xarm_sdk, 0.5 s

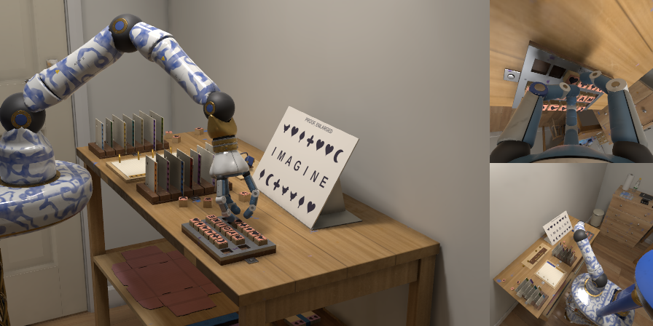R 435 -447 48, 0 -33 -94, 0 -94 33, 19, tips 0 6 132, 20 12 146, -20 12 146. Base. Camera -286 -1830 679, 45 84 -31, 88 -47 0
arm.set_servo_cartesian([435.3, -446.8, 48.0, 160.6, 0.0, 0.1])
arm.set_gripper_position(113)
arm.move_thumb(0.0, 5.9, 132.1)
arm.move_index(20.4, 12.0, 146.4)
arm.move_middle(-19.7, 11.6, 146.4)
base.move(0.0, 0.0, 0.0)

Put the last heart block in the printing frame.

arm.set_servo_cartesian([474.8, -353.6, 133.4, 163.3, 1.7, 5.3])
arm.set_gripper_position(205)
arm.move_thumb(0.0, -25.5, 146.8)
arm.move_index(21.8, 13.3, 146.4)
arm.move_middle(-21.7, 12.5, 146.4)
